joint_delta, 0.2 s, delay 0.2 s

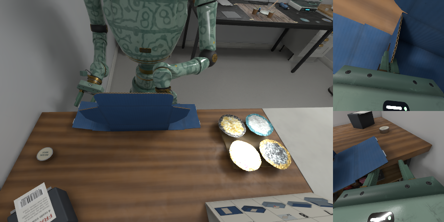R joints -23 9 -8 106 -56 -30 76, 387 -287 805, 90 -23 -36, -21 -97 11, 55. L joints 27 18 -54 101 39 -110 102, 444 113 818, 43 13 -90, 24 -97 -2, 2. Torso joints 380. Base. Camera 854 72 1395, -61 7 -79, 0 100 8

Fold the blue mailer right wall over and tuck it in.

R492537436731803254297507 L500502495487494520497498 T499 B500500500
